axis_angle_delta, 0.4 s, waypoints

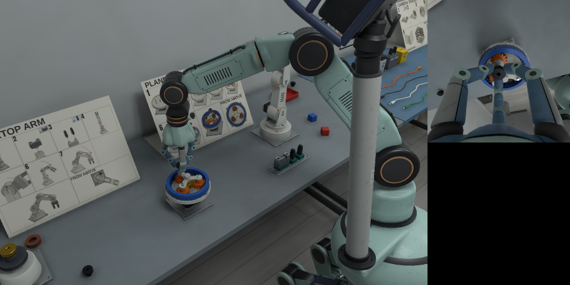R 376 409 919, 0 1 -100, -79 -61 -1, 20, tips 0 -18 146, 16 9 147, -16 9 146. Base. Camera -352 829 1586, 65 -49 -58, -61 -79 -1

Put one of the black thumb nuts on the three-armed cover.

position: 0.0 -0.1 -1.0; gripper: 0.6; thumb: 0.0 0.9 -0.4; index: -1.0 -0.7 -0.6; middle: 1.0 -0.6 -0.5
base: 0.0 0.0 0.0
